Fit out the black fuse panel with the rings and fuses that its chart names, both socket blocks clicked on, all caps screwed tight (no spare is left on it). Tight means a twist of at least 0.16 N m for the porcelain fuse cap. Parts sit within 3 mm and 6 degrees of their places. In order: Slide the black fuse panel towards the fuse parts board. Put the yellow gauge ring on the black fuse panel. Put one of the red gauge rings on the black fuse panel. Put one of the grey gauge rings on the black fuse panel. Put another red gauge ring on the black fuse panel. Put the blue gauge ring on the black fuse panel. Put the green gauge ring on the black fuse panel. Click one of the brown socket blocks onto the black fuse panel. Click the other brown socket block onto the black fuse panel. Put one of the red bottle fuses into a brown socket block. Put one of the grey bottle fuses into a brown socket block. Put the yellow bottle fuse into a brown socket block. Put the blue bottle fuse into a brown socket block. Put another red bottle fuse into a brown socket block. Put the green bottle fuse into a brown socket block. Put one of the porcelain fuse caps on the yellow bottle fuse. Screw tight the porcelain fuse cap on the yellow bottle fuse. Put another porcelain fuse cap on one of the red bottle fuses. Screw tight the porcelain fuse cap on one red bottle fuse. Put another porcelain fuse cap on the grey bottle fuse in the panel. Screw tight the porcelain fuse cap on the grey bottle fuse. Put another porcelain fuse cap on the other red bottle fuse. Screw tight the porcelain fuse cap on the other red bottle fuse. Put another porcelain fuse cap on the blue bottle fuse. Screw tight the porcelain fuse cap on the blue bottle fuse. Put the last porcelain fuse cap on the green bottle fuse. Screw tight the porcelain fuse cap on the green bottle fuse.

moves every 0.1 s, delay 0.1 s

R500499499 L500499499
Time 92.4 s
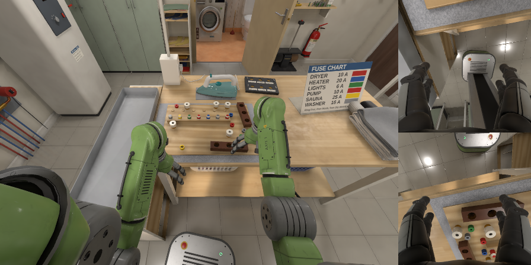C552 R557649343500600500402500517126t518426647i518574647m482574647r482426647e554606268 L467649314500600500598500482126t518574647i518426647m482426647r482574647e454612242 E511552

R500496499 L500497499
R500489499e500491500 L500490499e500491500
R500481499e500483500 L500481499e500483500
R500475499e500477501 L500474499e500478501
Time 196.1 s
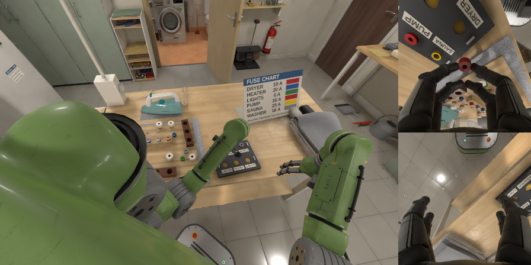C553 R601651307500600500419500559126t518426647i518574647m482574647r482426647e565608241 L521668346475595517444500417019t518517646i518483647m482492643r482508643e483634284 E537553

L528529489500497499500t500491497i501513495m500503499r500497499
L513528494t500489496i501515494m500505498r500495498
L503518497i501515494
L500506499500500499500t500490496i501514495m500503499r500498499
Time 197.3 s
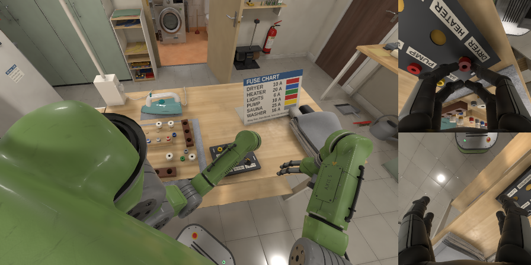C553 R601651307500600500419500559126t518426647i518574647m482574647r482426647e565608241 L531680342475596516447500415019t518517647i518482647m482492643r482507643e488639285 E537553

Lt500493497i502510496
Li502510497
Lt500492497i502511496m500501500r500499500
L499501499t500490497i502514495m500504499r500496499
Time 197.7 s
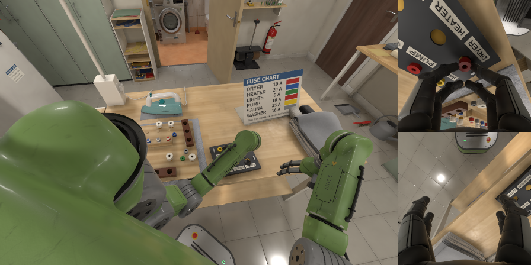C553 R601651307500600500419500559126t518426647i518574647m482574647r482426647e565608241 L531680342475596516447500415019t518517646i518483647m482491643r482508643e488639285 E537553

L499502499t500489496i502516494m500506498r500494498
L499502499i502515494m500504498r500496498
L500502500t500491496i502514495m500501499r500499499
L500502499t500492497i502512496m500499500r500501500
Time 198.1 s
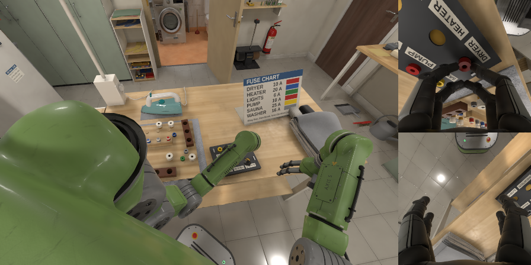C553 R601651307500600500419500559126t518426647i518574647m482574647r482426647e565608241 L531681342475595516447500415018t518517646i518483646m482493643r482506643e488640285 E537553

L499502499t500493498i502511497
L499502499t500492497i502512496
Li502513496m500501500r500499500
Li502512496
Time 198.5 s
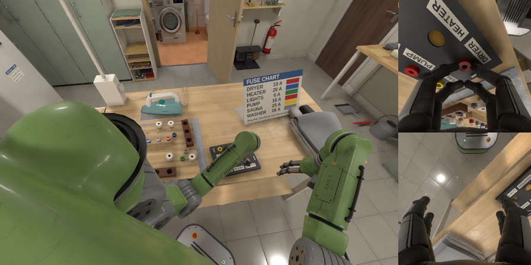C553 R601651307500600500419500559126t518426647i518574647m482574647r482426647e565608241 L531682342475596516447500415018t518517647i518483647m482492643r482507643e488640285 E537553

Li502512496
Li502512496
Lt500493497i502510496m500499500r500501500
Lt500497499i501505498
L500501500t500499500i500500501m500501500r500499500
Lt500501500i500499500m500499500r500501500
